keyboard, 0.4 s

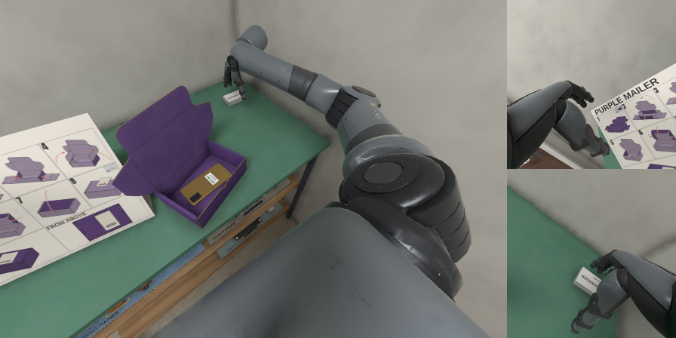R -73 433 695, 1 100 -1, -57 2 82, 96, tips 16 -12 122, 29 106 124, 6 107 125, -18 105 121. L -605 194 54, -23 93 28, 60 36 -71, 83, tips 17 3 123, 28 -96 125, 6 -97 124, -13 -40 67. Base. Head -35 55. Camera 525, 0 82 57, 100 0 0

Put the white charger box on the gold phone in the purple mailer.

R> a22 f15 w46 x17 thumb 0 10 1 index -1 -10 1 middle 0 -10 0 ring 1 -12 0
